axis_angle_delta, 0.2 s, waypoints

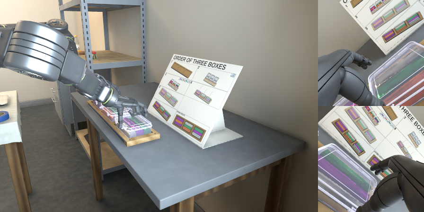R 515 -247 71, 27 0 -96, 96 0 27, 81, tips 13 -11 103, 20 89 104, 5 89 105, -9 34 55, -18 33 50. L 515 11 82, 28 0 -96, -96 0 -28, 81, tips 13 10 103, 20 -88 105, 5 -89 105, -9 -34 55, -18 -32 50. Base. Camera 199 -989 391, 47 82 -32, 87 -50 -1

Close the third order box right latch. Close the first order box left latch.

right position: 0.4 0.1 -1.4; rotation: -0.95 -0.14 -0.29 0.1; thumb: 0.0 0.1 0.1; index: 0.0 0.0 0.0; middle: 0.0 0.0 0.0; ring: 0.0 0.0 -0.1; little: 0.1 0.0 -0.1
left position: -0.1 -0.2 -1.9; rotation: -0.85 0.03 -0.52 0.2; gripper: 8.0; thumb: 0.0 -0.1 0.0; index: 0.0 -0.1 0.0; middle: 0.0 0.0 0.0; ring: 0.0 0.0 0.0; little: 0.0 0.0 0.0
base: 0.0 0.0 0.0
